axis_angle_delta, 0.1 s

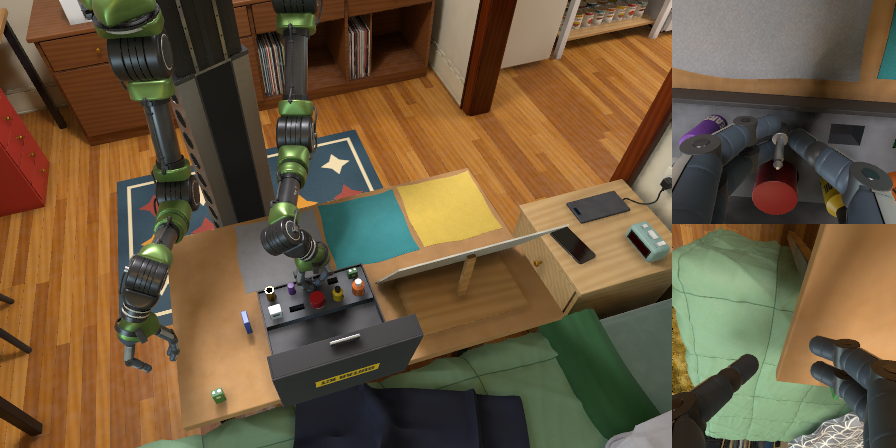R 520 -551 86, 31 -3 -95, 9 100 0, 41, tips 0 -30 146, 12 29 147, -12 29 147. L 565 -126 45, -2 -4 -100, 41 91 -4, 5, tips 0 12 145, 12 -11 146, -12 -9 147. Base. Camera 1204 -511 1198, -51 38 -77, 63 78 -4

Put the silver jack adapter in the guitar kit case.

right position: 0.0 0.0 0.0; gripper: 4.2; thumb: 0.0 0.0 0.0; index: 0.0 0.0 0.0; middle: 0.0 0.0 0.0
left gripper: 1.5; thumb: 0.0 0.6 0.0; index: 0.0 -0.6 0.0; middle: 0.0 -0.7 0.0
